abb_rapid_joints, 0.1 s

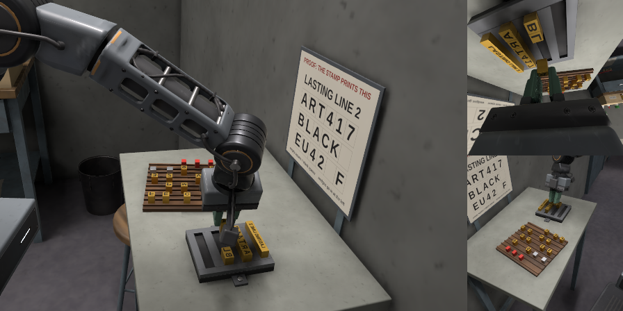R joints 1 37 86 24 63 -111, 567 63 943, -6 37 -93, -99 -13 1, 15. Torso joints 477. Camera 512 -533 1369, 9 89 -45, 99 -6 8
MoveAbsJ [0.7,36.6,86.4,24.3,63.0,-110.5], vmax, fine, tool0;
g_MoveTo 14.8;
Set_torso [477.0];

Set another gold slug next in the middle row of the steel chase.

MoveAbsJ [2.3,38.2,85.2,24.7,65.2,-118.2], vmax, fine, tool0;
g_MoveTo 0.0;
